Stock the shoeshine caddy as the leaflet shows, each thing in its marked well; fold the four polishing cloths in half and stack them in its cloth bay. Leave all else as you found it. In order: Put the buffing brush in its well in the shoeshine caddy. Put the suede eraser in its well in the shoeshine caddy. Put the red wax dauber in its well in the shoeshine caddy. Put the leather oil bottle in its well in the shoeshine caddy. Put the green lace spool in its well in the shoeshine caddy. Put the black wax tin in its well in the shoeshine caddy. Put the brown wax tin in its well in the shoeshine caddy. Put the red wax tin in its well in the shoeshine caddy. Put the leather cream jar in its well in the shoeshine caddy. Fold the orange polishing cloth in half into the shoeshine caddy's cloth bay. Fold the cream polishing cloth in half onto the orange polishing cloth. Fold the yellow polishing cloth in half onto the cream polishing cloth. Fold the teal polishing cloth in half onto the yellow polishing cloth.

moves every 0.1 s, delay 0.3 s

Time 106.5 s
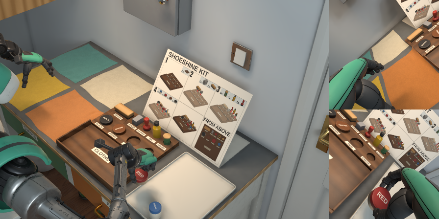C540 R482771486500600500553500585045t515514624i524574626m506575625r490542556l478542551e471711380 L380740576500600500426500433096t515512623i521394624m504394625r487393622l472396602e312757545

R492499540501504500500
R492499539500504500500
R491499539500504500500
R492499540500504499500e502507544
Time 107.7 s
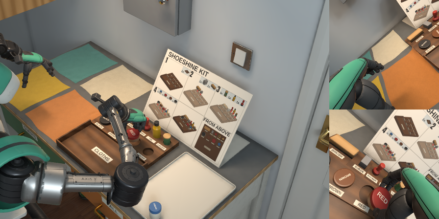C540 R472772539500600499568500573045t515514624i524574626m506575625r490542556l478542551e478725438 L380740576500600500426500433096t515512623i521394624m504394625r487393622l472396602e312757546

R500506499
hold
hold
hold
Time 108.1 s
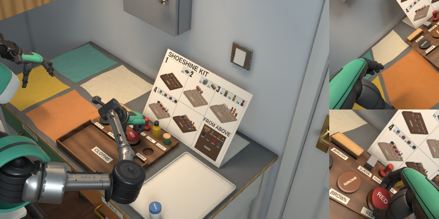C540 R472780541500600500568500573045t515514624i524574626m506575625r490542556l478542551e476728439 L380740576500600500426500433096t515512623i521394624m504394625r487393622l472396602e312757546

hold
R501500501
R502501502
R501503501
R500504500
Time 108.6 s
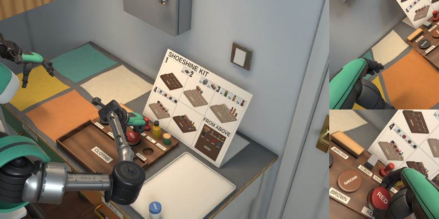C540 R472780540500600500568500573045t515514624i524574626m506575625r490542556l478542551e476729439 L380740576500600500426500433096t515512623i521394624m504394625r487393622l472396602e312757546

R500504500
R500503500
R500504500
R500504500
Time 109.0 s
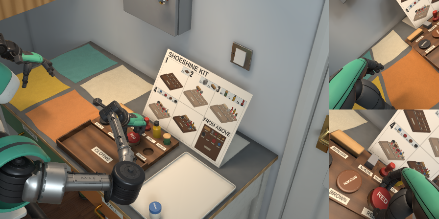C540 R472782541500600500568500573045t515514624i524574626m506575625r490542556l478542551e476729439 L380740576500600500426500433096t515512623i521394624m504394625r487393622l472396602e312757546

R500503500
R500503500
R500504500
R500504499e500498500
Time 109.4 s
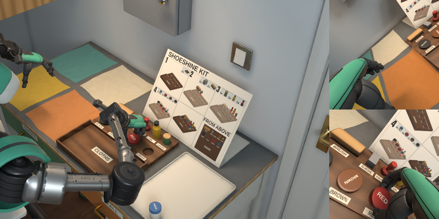C540 R472783541500600500568500573045t515514624i524574626m506575626r490542556l478542551e476730439 L380740576500600500426500433096t515512623i521394624m504394625r487393622l472396602e312757546

hold
R500499500
hold
R500500500
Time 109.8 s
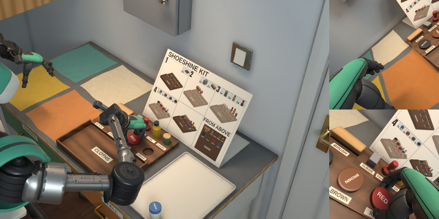C540 R472785541500600500568500573045t515514624i524574626m506575626r490542556l478542551e476730439 L380740576500600500426500433096t515512623i521394624m504394625r487393622l472396602e312757545

hold
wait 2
Rt501517497i498491498m501492497r500501500
Rt500505500i500497500m500497500r500501500
Rt500499500i500501500m500501500r500499500
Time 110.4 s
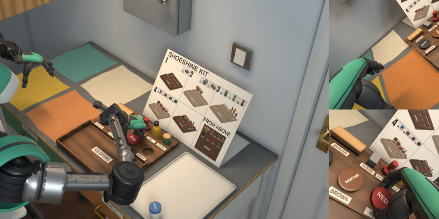C540 R472785541500600500568500573048t515512624i524574626m506575626r490542556l478542551e476730439 L380740576500600500426500433096t515512623i521394624m504394625r487393622l472396602e312757545

Rt500499500i500501500m499501500r500499500
Rt500499500i500502500m500502500
Rt500498500i500502500m500502500
Rt500495500i500509500m500508500r500500502l500499501
Rt500493500i500511500m500509500r500500504l500499503
Rt500496500i500508500r500499503l501498504
Rt500499500r500499506l500500504
Rt500501500l500499502
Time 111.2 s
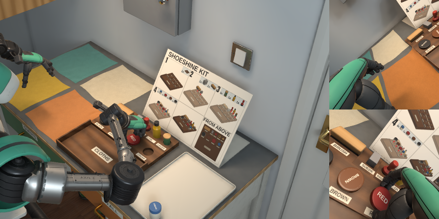C540 R472785541500600500568500573057t515509624i524581626m506581626r490542557l478541551e476730439 L380740576500600500426500433096t515512623i521394624m504394625r487393622l472396602e312757545

Rr500500504l500500502
Rt500501500m501500500r500500502
Rr500500502l501500503
Rr500500502l501500502
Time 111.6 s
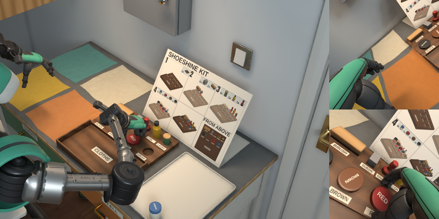C540 R472785541500600500568500573065t515506624i524586626m506586626r490540563l478540556e476730439 L380740576500600500426500433096t515512623i521394624m504394625r487393622l472396602e312757545

R500499500i500501500l501499503
R500496499t500505500i500499500m500497499l500500501
R499490499t500501500m500499500l500500501
R499483499t500506500i500498500m500497500r500500499
R499477496t500499500i500500499m500501500r500499500
R501473487
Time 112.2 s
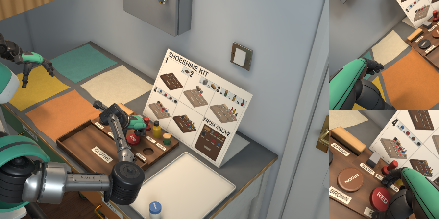C540 R472784541500600500568500573063t515508624i524586626m507585625r490540566l479539559e476729439 L380740576500600500426500433096t515512623i521394624m504394625r487393622l472396602e312757545

R506474476500499500500
R509484466
R511494461500498500500r500501500
R512498459499498500500
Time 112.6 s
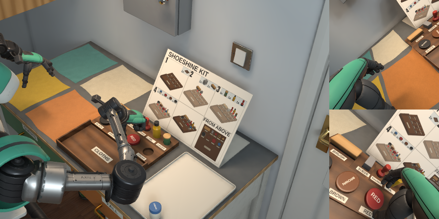C540 R472775539500600500568500573060t515510624i524585625m507585625r490540566l479539560e478726437 L380740576500600500426500433096t515512623i521394624m504394625r487393622l472396602e312757545

R513498458499498500500
R513498459499498500500
R512498459499498501500
R512498459500498501500
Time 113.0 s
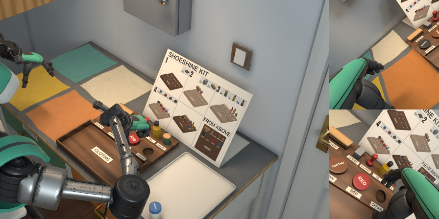C540 R477770523501600500567499575062t515509624i524586625m507585625r490540566l479539560e480724420 L380740576500600500426500433096t515512623i521394624m504394625r487393622l472396602e312757545

R512498458500498500500
R512498459500498500500
R512499459499498501500
R513498459499498500500
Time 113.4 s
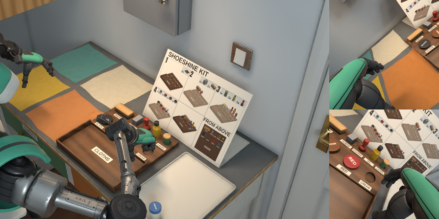C540 R482770505500600500564500576062t515509624i524586625m507585625r490540566l479539560e479719401 L380740576500600500426500433096t515512623i521394624m504394625r487393622l472396602e312757545

R513498459500498500500
R512498459500498500500
R512498459500498500500
R512498459
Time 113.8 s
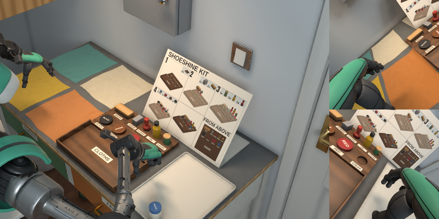C540 R488769485501600500562499579062t515509624i524586625m507585625r490540566l479539560e470710378 L380740576500600500426500433096t515512623i521394624m504394625r487393622l472396602e312757545

R512501460499498501500e474482475
R510512466e479489481
R507523475500499500500
R503527486
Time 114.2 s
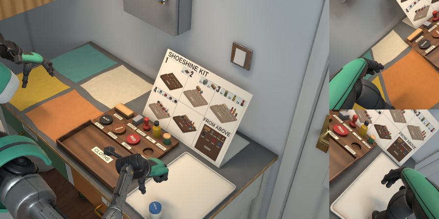C540 R493768469501600501560499580062t515509624i524586625m507585625r490540566l479539560e461702367 L380740576500600500426500433096t515512623i521394624m504394625r487393622l472396602e312757545

R499525495
R499518499
R499511500
hold
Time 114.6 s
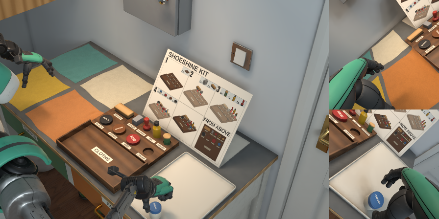C540 R496776458500600500558500581062t515509624i524586625m507585625r490540566l479539560e455699362 L380740576500600500426500433096t515512623i521394624m504394625r487393622l472396602e312757545

hold
R500500500i500498501
Rt500505500i500494501m500495500
hold
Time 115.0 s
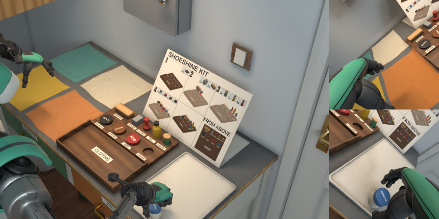C540 R496782458500600500558500581062t515509624i524586625m507585625r490540566l479539560e457700363 L380740576500600500426500433096t515512623i521394624m504394625r487393622l472396602e312757545

Ri500495500m500495500
Rt500504500i500495500m500495500
Rt500504500i500495500m500495500
Rt500504500i500494500m500495500
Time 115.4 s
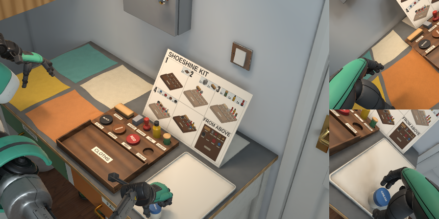C540 R496782458500600500558500581052t515513624i524580626m507581625r490540566l479539560e457700364 L380740576500600500426500433096t515512623i521394624m504394625r487393622l472396602e312757545

Rt500504500i500494500m500495500
Rt500504500i500494500m500495500
Rt500504500i500494500m500495500
Rt500504500i500493500m500495500
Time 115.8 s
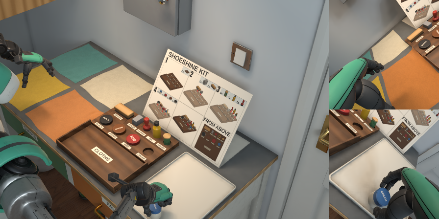C540 R496782458500600500558500581043t515517624i524574626m507575625r490540566l479539560e457700364 L380740576500600500426500433096t515512623i521394624m504394625r487393622l472396602e312757545

Rt500500499i500499500m500498500
Rt501509499i499495499m500497499r500500499l500500499
Rt502518496i499492497m499494497r500500497l500500497
Rt502524495i498489497m499491497l501500497
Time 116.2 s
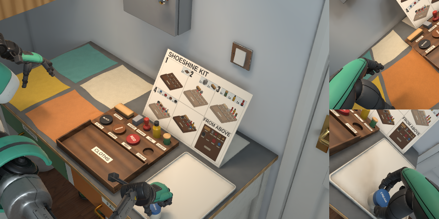C540 R496782458500600500558500581036t515519625i524568626m507570626r490540566l479539560e457700364 L380740576500600500426500433096t515512623i521394624m504394625r487393622l472396602e312757545

Rr500500497
Ri498488497m500490497r500500497l501501498
Rl501500498
Rr500500497l500500498
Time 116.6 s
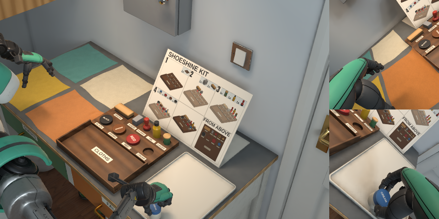C540 R496782458500600500558500581033t515521624i524568626m506570625r490540563l479539557e457700364 L380740576500600500426500433096t515512623i521394624m504394625r487393622l472396602e312757545

Rr500500497l500500498
R500497500
R500493500r500501497l500501498
R501484500
R501475501
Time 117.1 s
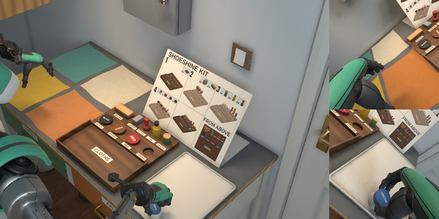C540 R496782458500600500558500581033t515521624i524568626m506570625r490540560l479540554e457700364 L380740576500600500426500433096t515512623i521394624m504394625r487393622l472396602e312757545

R500472508r500501499l500501499
R499473519500501500500
R497481529500502500500
R495491537500502500500t501522495r499501499
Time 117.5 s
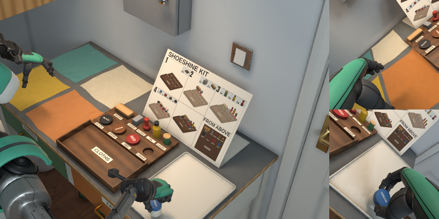C540 R496775458500600500559500581033t515521624i524568626m506570625r490541557l479541552e455698362 L380740576500600500426500433096t515512623i521394624m504394625r487393622l472396602e312757545

R495498540500502500500
R495499540500502500500
R495499540500502500500
R494498540500502500500
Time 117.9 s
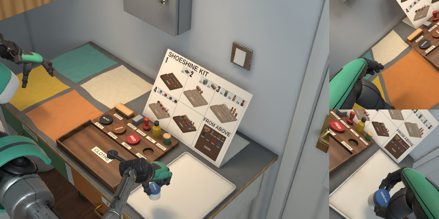C540 R495767469500600500560500580033t515521624i524568626m506570625r490542557l478542551e461703368 L380740576500600500426500433096t515512623i521394624m504394625r487393622l472396602e312757545

R494499540500503500500
R495499540501503500500
R495499540501502500500e515512539
R495499540500502499500e513509540
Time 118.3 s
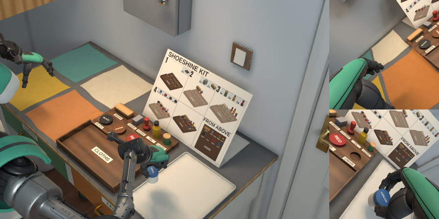C540 R492767487500600499563501578033t514521624i524568626m506570625r490542556l478542551e472711382 L380740576500600500426500433096t515512623i521394624m504394625r487393622l472396602e312757545

R494499540500502499500
R494499540500502500500
R494501539500502500500
R495502539501503500500
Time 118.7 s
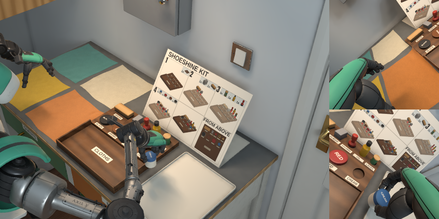C540 R490767504500600500566500576033t514521624i524568626m506570625r490542556l478542551e479717400 L380740576500600500426500433096t515512623i521394624m504394625r487393622l472396602e312757545

R495509531
R497519518
R499521507
R500515502
